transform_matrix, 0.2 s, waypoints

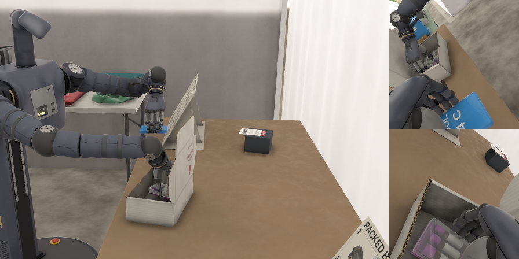R 662 -58 824, -1 3 -100, 10 100 3, 53, tips 16 11 125, 21 79 125, 3 79 126, -12 80 122, -27 76 109. L 463 219 932, 0 0 -100, -34 94 0, 51, tips 15 -11 124, 21 -77 126, 4 -77 126, -13 -76 122, -27 -88 110. Base. Camera 1279 -1286 1516, -36 87 -33, 92 39 1
right matrix: -0.995 0.096 -0.007 0.662 0.095 0.995 0.028 -0.058 0.010 0.027 -1.000 0.824; gripper: 0.053; thumb: 0.016 0.011 0.125; index: 0.021 0.079 0.125; middle: 0.003 0.079 0.126; ring: -0.012 0.080 0.122; little: -0.027 0.076 0.109
left matrix: -0.941 -0.337 0.002 0.463 -0.337 0.941 0.001 0.219 -0.002 0.000 -1.000 0.932; gripper: 0.051; thumb: 0.015 -0.011 0.124; index: 0.021 -0.077 0.126; middle: 0.004 -0.077 0.126; ring: -0.013 -0.076 0.122; little: -0.027 -0.088 0.110
base: 0.000 0.000 0.000

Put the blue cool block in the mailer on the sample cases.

right matrix: -0.995 0.096 -0.003 0.663 0.096 0.995 0.027 -0.059 0.005 0.027 -1.000 0.805; gripper: 0.039; thumb: 0.016 0.030 0.122; index: 0.021 0.069 0.124; middle: 0.004 0.074 0.125; ring: -0.012 0.078 0.122
left matrix: -0.941 -0.337 0.002 0.463 -0.337 0.941 0.000 0.219 -0.002 0.000 -1.000 0.932; gripper: 0.036; thumb: 0.015 -0.030 0.122; index: 0.020 -0.067 0.124; middle: 0.004 -0.071 0.124; ring: -0.012 -0.073 0.121; little: -0.028 -0.090 0.109
